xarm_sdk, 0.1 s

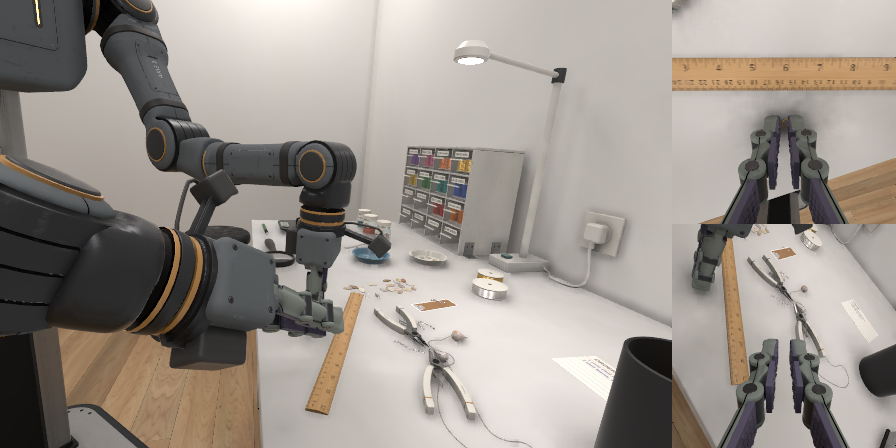R 668 56 110, 20 86 -48, 87 7 50, 10. L 570 198 18, -2 -1 -100, 35 -94 0, 7. Camera 822 -195 272, -48 85 -22, 86 51 7
right.set_servo_cartesian([667.6, 56.2, 109.8, 133.8, -46.7, 131.9])
right.set_gripper_position(80)
left.set_servo_cartesian([570.5, 198.3, 18.4, 179.9, 1.1, 20.4])
left.set_gripper_position(55)

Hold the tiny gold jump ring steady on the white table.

right.set_servo_cartesian([667.7, 56.2, 109.6, 133.8, -46.7, 131.9])
left.set_servo_cartesian([568.2, 196.4, 22.1, 180.0, 1.0, 20.5])
left.set_gripper_position(127)
